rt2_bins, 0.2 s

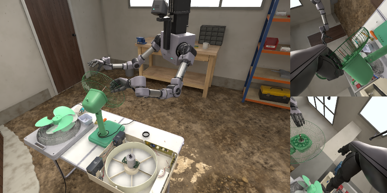R 722 -237 430, 70 52 -50, 26 46 85, 96, tips 15 -12 123, 26 105 124, 5 106 125, -16 106 122, -40 102 103. L 688 256 450, 92 -18 -35, 23 97 9, 3, tips 15 -35 124, 21 -54 124, 5 -54 124, -11 -53 121, -31 -62 109. Base. Camera 895 1256 1021, -35 -77 -53, -90 43 -3

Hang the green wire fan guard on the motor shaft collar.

0 128 128 128 128 128 128 0 128 128 128 128 128 128 128 128 128 128 128 128 128 128 128 128 128 128 128 128 128 228 128 133 128 129 123 128 128 123 128 128 124 128 127 124 128 128 128 128
